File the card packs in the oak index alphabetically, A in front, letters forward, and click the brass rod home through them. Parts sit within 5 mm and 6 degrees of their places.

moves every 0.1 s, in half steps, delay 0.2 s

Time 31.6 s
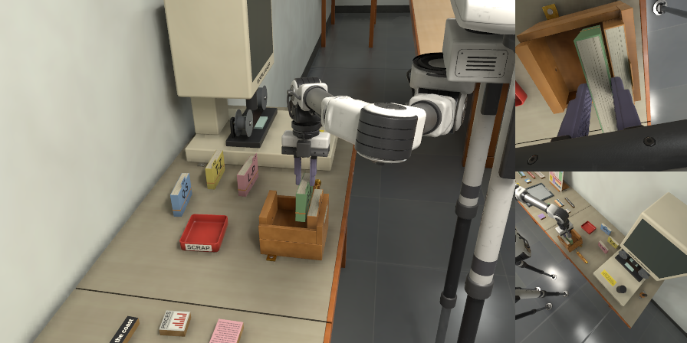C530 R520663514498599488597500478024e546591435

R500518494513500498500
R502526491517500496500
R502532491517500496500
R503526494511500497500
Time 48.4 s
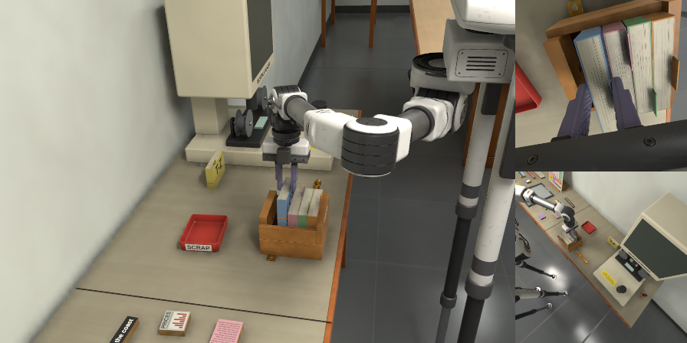C530 R508667516499600493598500478024e541597437

R503516497506500500500
R501508499
R501502499
hold
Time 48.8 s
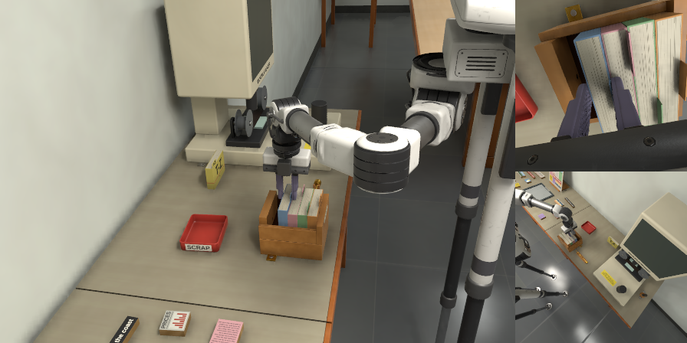C530 R508672515500600500598500478024e546603433

hold
R501500499500500500510
R501500499500500500508
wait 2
R500500500
hold
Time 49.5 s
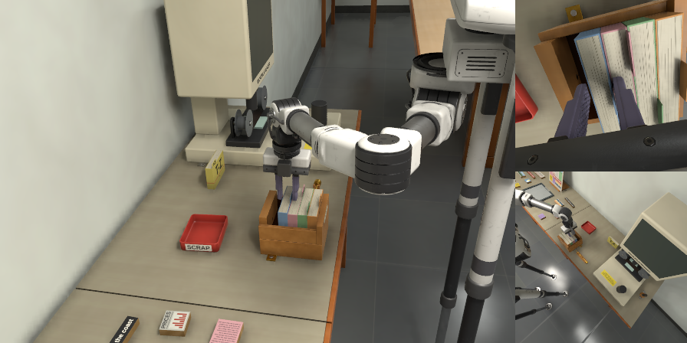C530 R508672514500600500598500478034e546603432

R497486503
R495462509
R482460529501500499506
R460484561504500498500
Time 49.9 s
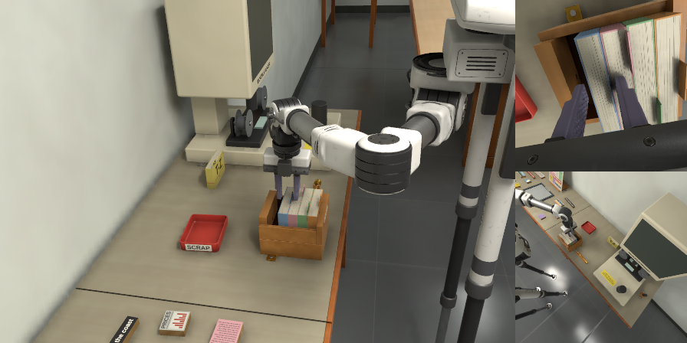C530 R508671515500600500598500478032e546603433

R446506586507502498500
R442512590507502498500
R443510589507500498500
R443510589506500500500
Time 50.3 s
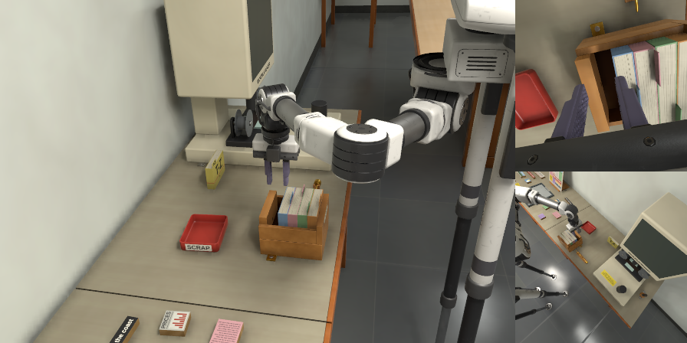C530 R499667529501600503597500477032e530602445

R442512590506500500500e437524578
R442512590507500501500
R442512590508500500500
R442512590508500500500
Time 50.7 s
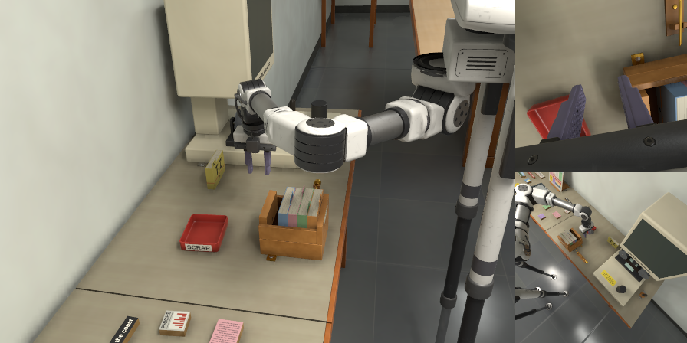C530 R488669546503600507597499477038e519605457

R442512590506500500500
R443510589506500500500
R443510589507500501500
R442512590507500501500
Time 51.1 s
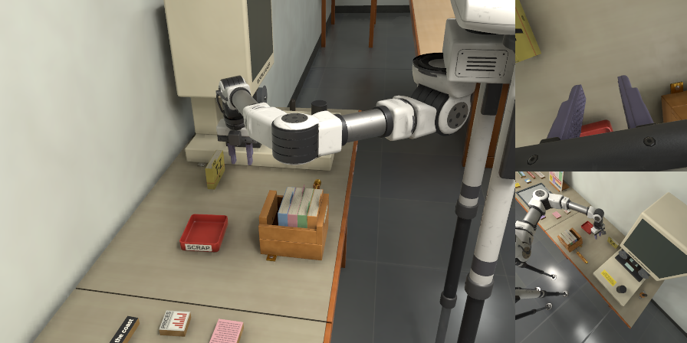C530 R476671565504599512597499477038e510609475

R442512588507500501500
R443510586506500500500
R450508576506500500500
R462506560506500500500
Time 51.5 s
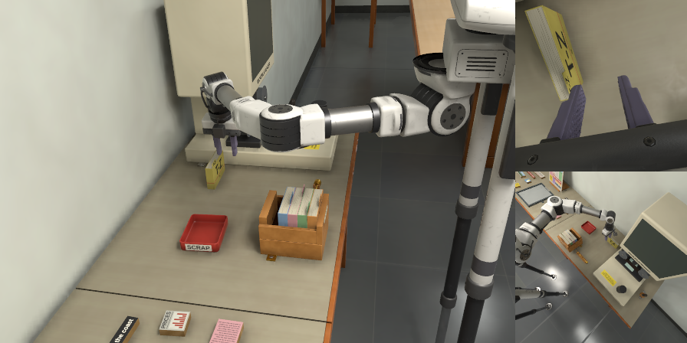C530 R464673585504599517597499477038e504613495

R475504537504500501500
R488502516
hold
R499500499
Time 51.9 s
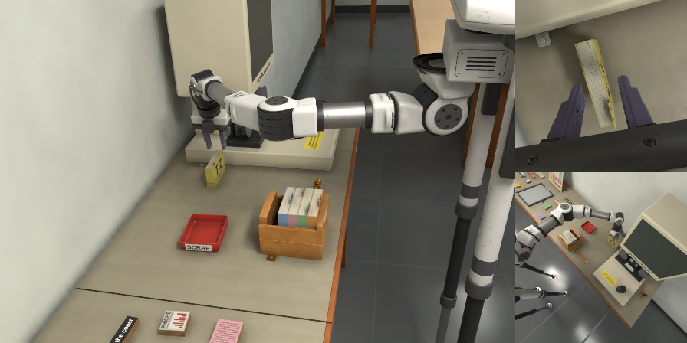C530 R455675598505598520597499477038e503615512

hold
hold
R494522492500496500500
R488542486500494500500
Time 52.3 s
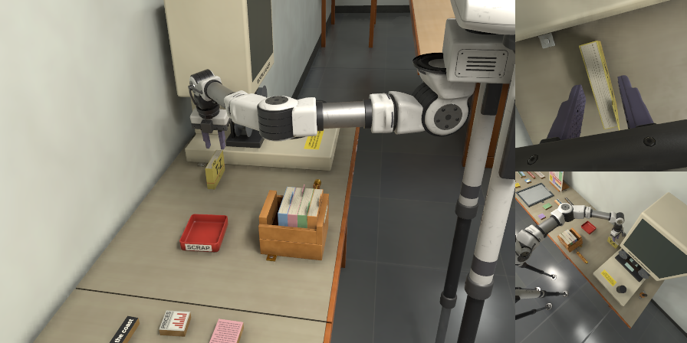C530 R455675599505598520597500477038e503615512

R490550488500494500500
R494542495
R499524499
hold
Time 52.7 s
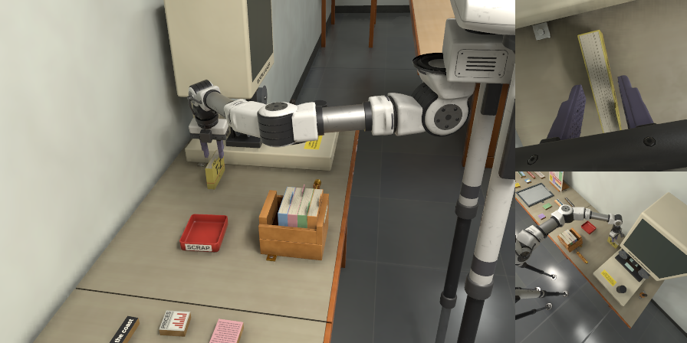C530 R453683596504598520598500481038e503618511

R501500501
R500500500500500500462
R500500500
hold
hold
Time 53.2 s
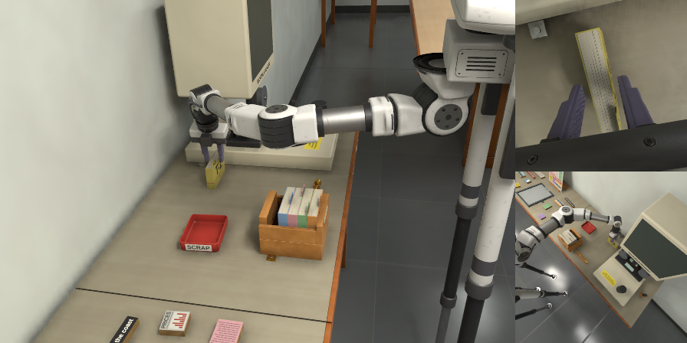C530 R453685596504598520598500481031e503620511

hold
hold
R501494499
R503470494
R506440487
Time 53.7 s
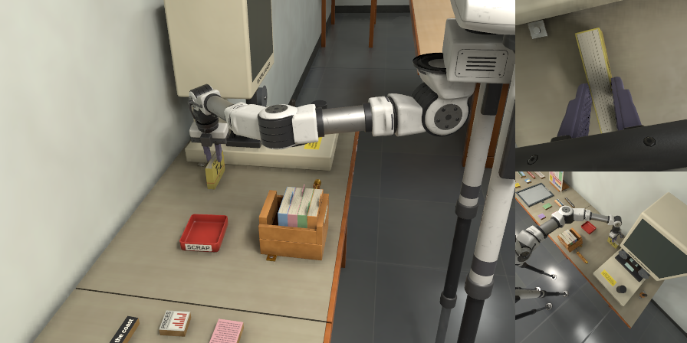C530 R453685596504598520598500481024e503620511

R520424467
R531426445499500501500
R542442427497502500500
R551458417
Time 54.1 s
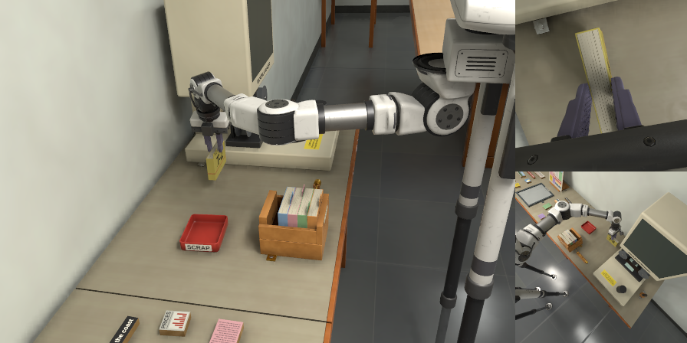C530 R456673591503598520598501481024e503615506

R554472411497500497500
R554476408496500499500
R555478410
R555476410497502500500
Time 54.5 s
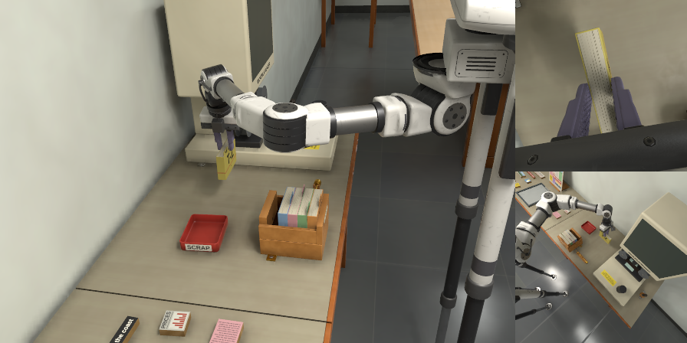C530 R467665573504598518598500480024e506609485

R554478408e544496410
R554478408e550498413
R555478410496500499500
R555478410
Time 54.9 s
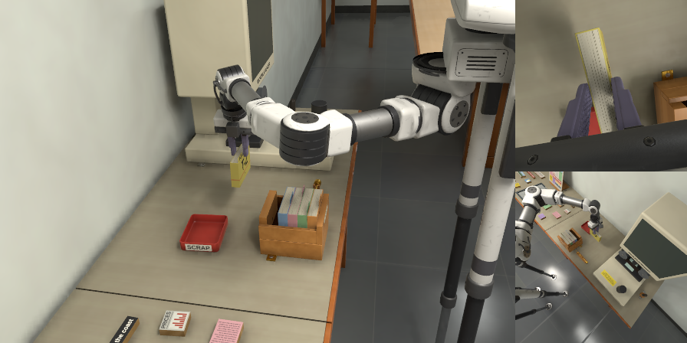C530 R478660554503599516598501479024e515606465

R554476411497502500500
R554478408497502500500
R552478410
R551480414497500497500
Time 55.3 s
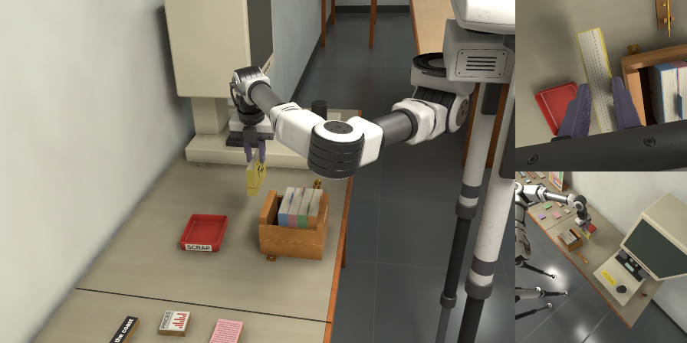C530 R492654532502599514598501478024e531603444

R542482430
R530486449497500500500
R517492472
hold
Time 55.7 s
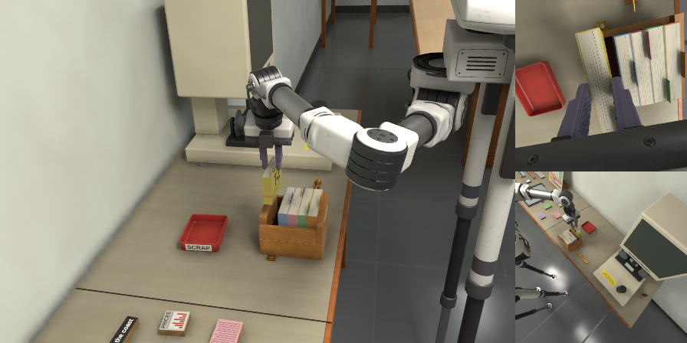C530 R500651518503599512598500478024e543602434

hold
hold
R500510503497500500500
R502518504493500502500
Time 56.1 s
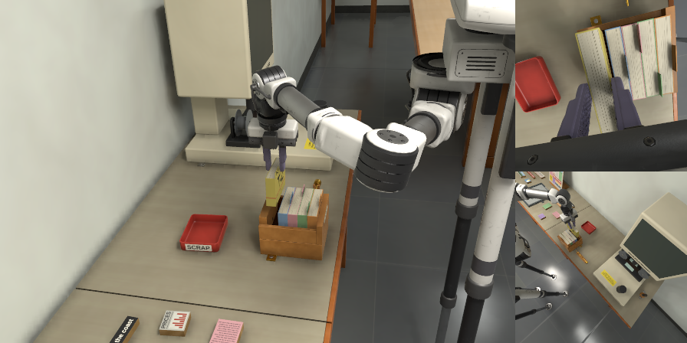C530 R501651516503599512598500478024e547601432

R503520503
R506518500
R504522498
R501526499
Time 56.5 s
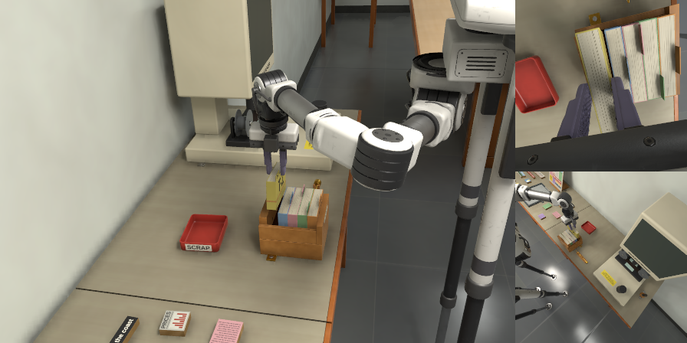C530 R502655516502600508598500478024e546602433

R500530500
R500530500
R502524504
R502518507
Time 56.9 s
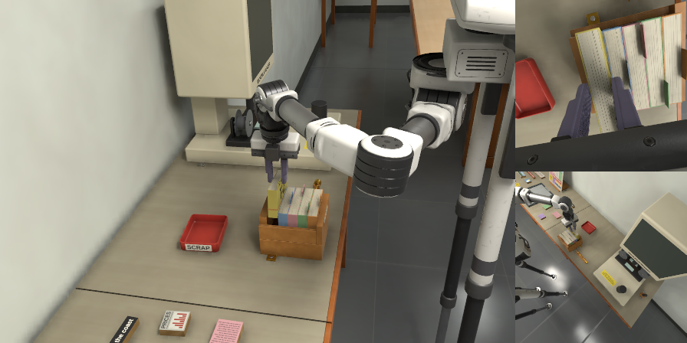C530 R502660516502600509598500478024e546604432

R500516500504500498500
R500520494511500497500
R498528490517500496500
R498532490515500498500
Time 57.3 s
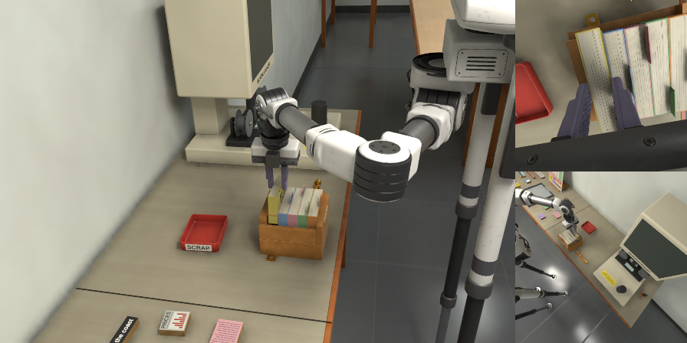C530 R502665517503599510598500478024e545607432

R498526493510500498500
R501516496504500498500
hold
hold
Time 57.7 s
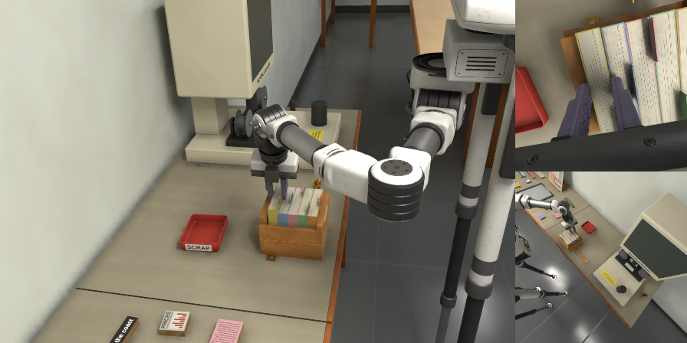C530 R502671515505598520598500478024e551614429

R500500500
hold
R500500500500500500510
R500500500500500500508
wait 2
R500496500
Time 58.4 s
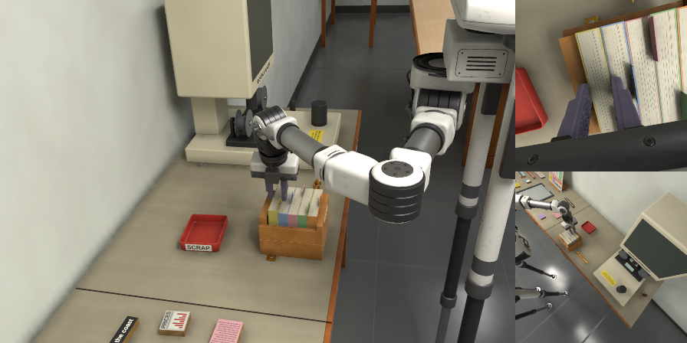C530 R502671515505598520598500478024e551615429

R500474500
R502450504
R512448522493500502500
R523464546486500503508
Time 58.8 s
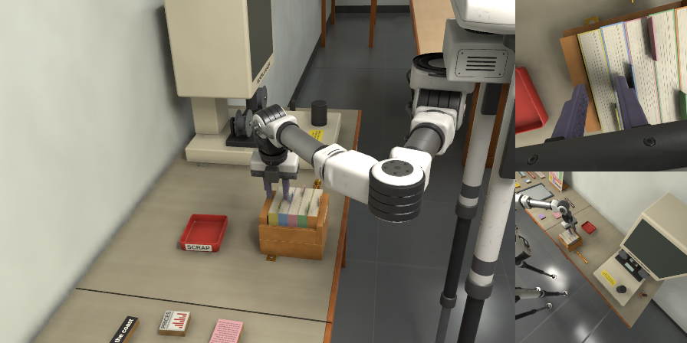C530 R502667515505598520598500478032e551612429

R533498565480500504500
R539530573476502505500
R539544576476502505500e407482578
R540544577476500505500e404488594
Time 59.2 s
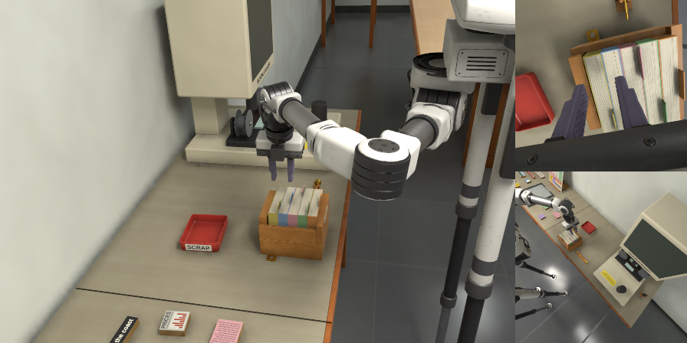C530 R508663525502600508598500478033e537603438

R540544577476500505500e405492608
R542544576476500505500
R542544576478500507500
R540544577478500507500
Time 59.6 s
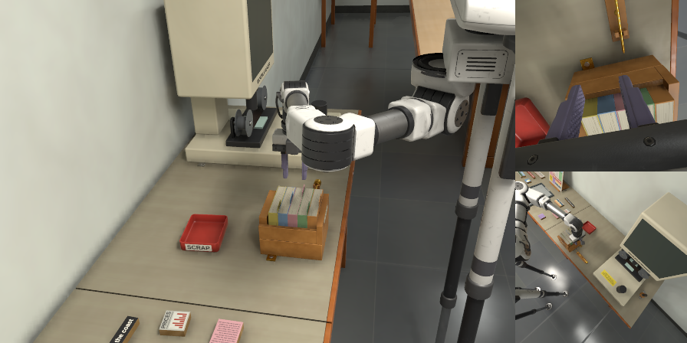C530 R515672539499600492597500477040e522602455

R540544577476500505500
R542544576476500505500
R542542576476502505500
R540538572479502505500
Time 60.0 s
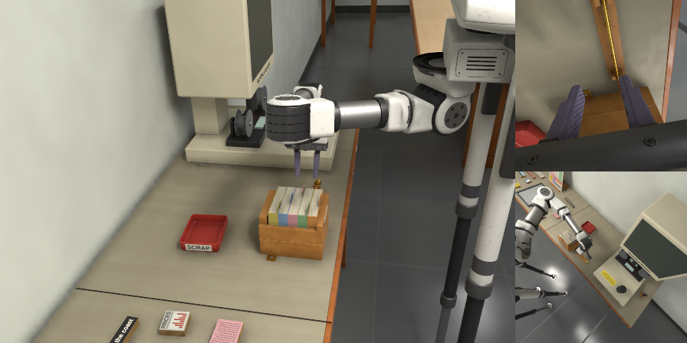C530 R524681556494596474597500477040e507603486

R533532559482500505500
R522524541486500503500
R512512522
hold
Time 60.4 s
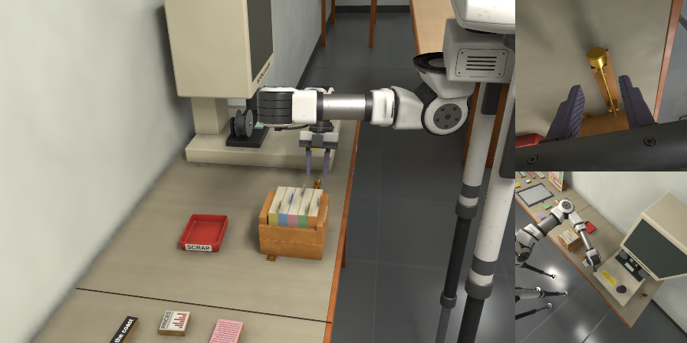C530 R533690572490590457597500477040e504610520

hold
hold
R497516500
R497532500
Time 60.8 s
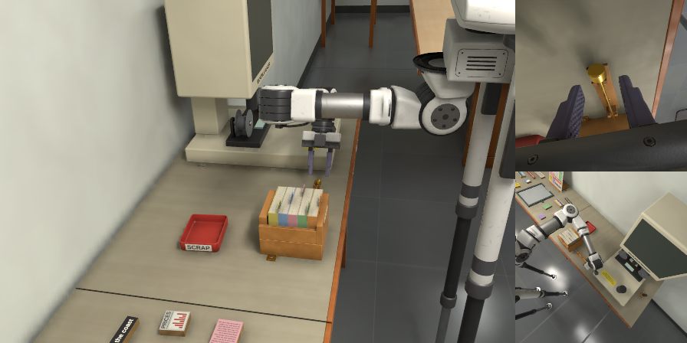C530 R534691573489589456597500477040e504610521

R497538500e500528500
R497534500
R497520500
hold
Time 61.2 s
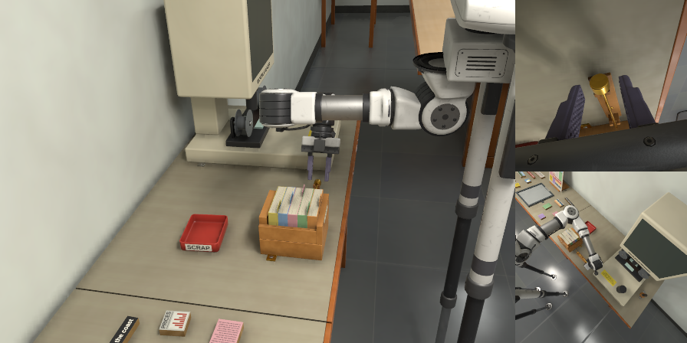C530 R533696573490589456597500477040e504614522

hold
R500500500500500500460
hold
hold
hold
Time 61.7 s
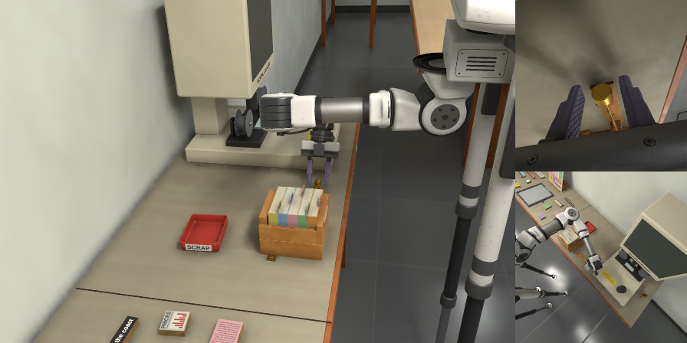C530 R533699573489589456597500477040e504616522

hold
hold
R500498500
R500482500
R500466500
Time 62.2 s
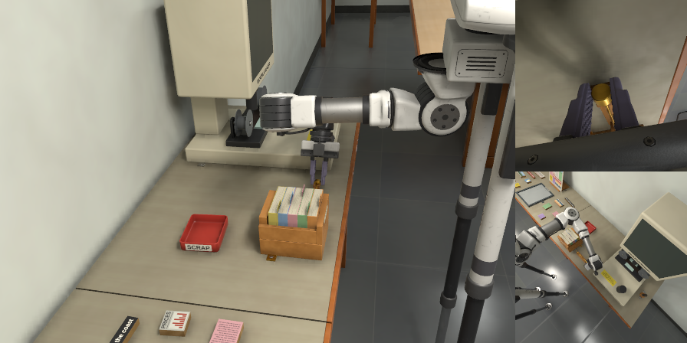C530 R533699573489589456597500477021e504616522

R500462500
R500468500
R500480500
hold
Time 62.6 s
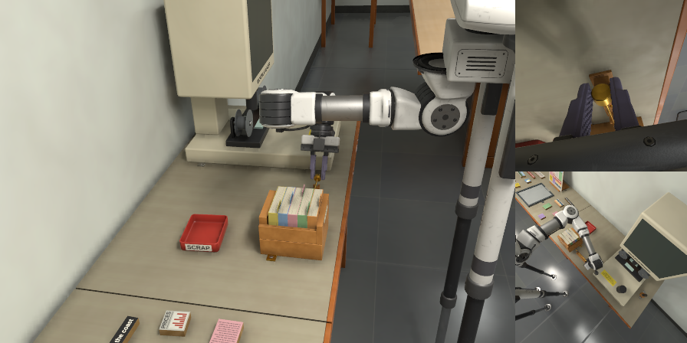C530 R533694573489589456597500477021e504612521

hold
hold
B497499500
B490498500
B479495500
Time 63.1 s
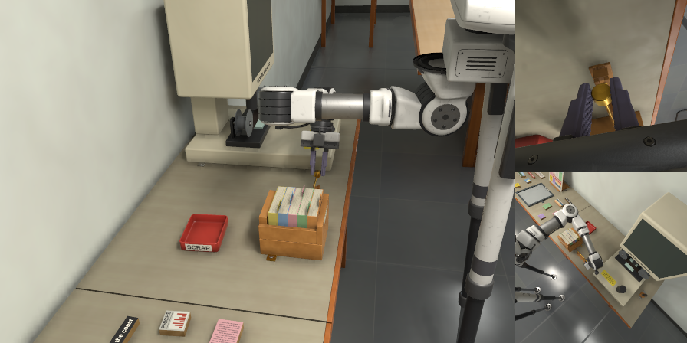C530 R533691573489589456597500477021e504611521

B467493500
B457491500
B449489501
B443488501
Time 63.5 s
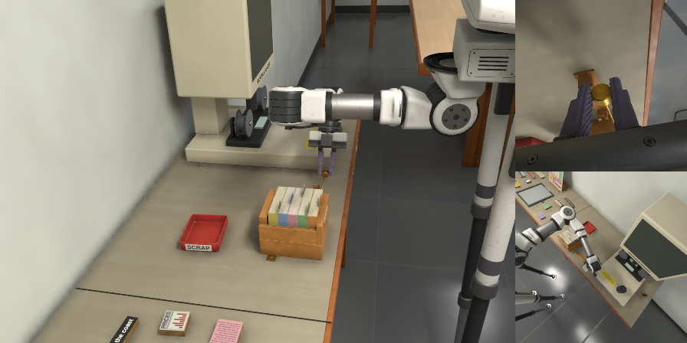C530 R541691573490589456597500477021e512611520

B438487500
B436486500
B435486500
B436486501
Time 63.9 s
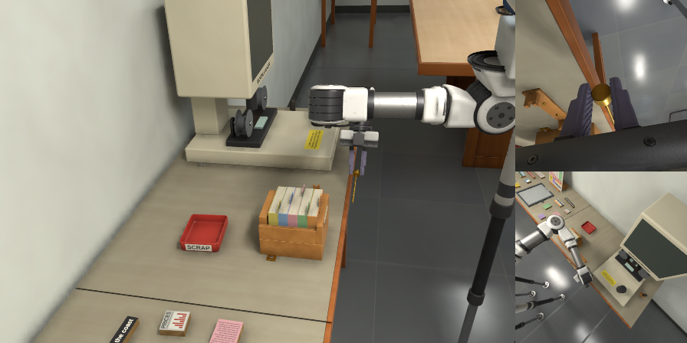C530 R566691572490589456597500477021e537611519

R500500500 B439487501
B445488500
B452490500
B460492500
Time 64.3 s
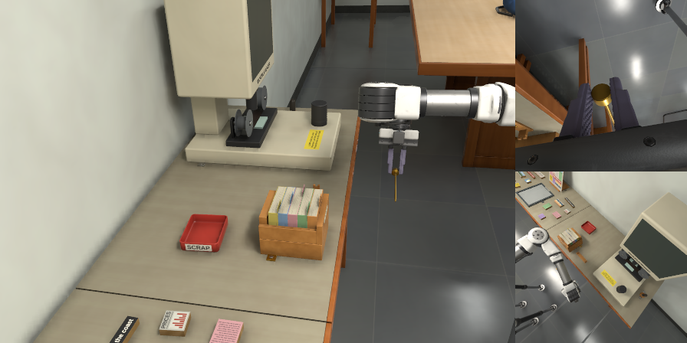C530 R597691570489589456597500477021e571611518

B470494500
B481496500
B492498500
hold
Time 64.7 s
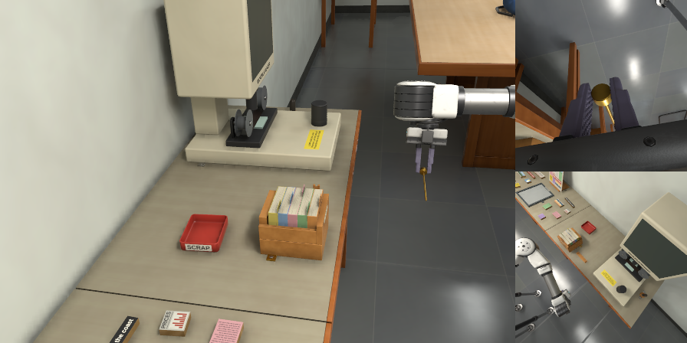C530 R614691570489589456597500477021e585611517

hold
hold
hold
hold
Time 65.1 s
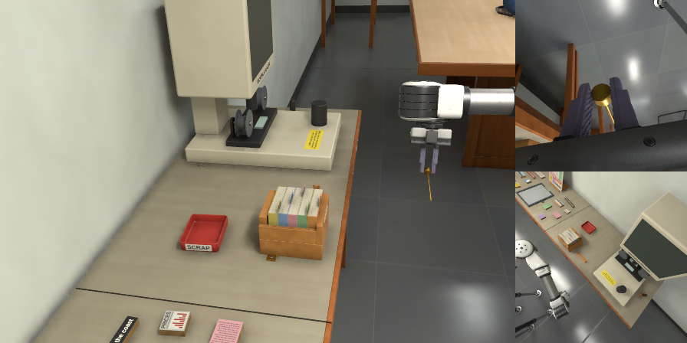C530 R614691570490589456597500477021e585611517

hold
R481496477500514500500
R459492450500530500500
R444490430500540500500
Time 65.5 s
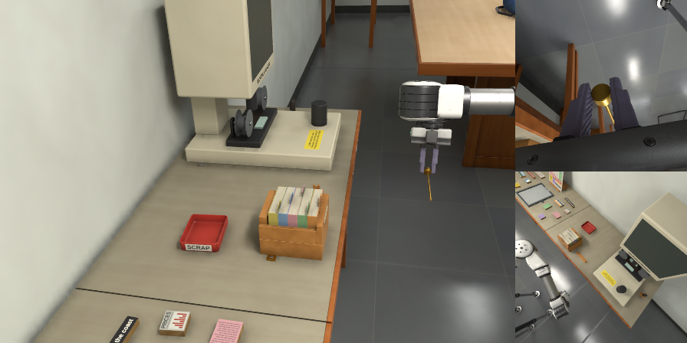C530 R614691570489589456597500476021e585610515

R440488421499546501500
R439486415497550500500
R441486414497552500500
R445488412500552500500
